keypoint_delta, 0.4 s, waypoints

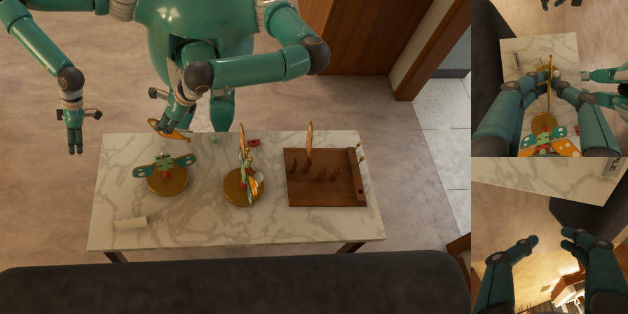R -459 1040 627, -15 91 -40, 34 -33 -88, 35, tips 0 -26 145, 12 26 147, -12 25 147. L -153 855 596, -46 89 5, 10 0 99, 0, tips 0 8 145, 12 -7 146, -12 -7 147. Base. Camera 1193, 5 86 50, 100 -6 0

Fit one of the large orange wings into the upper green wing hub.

R500500500498502504502499496t500500500i500500500m500500500 L411529487494500466505500467t500482490i500513494m500515493 B500500500
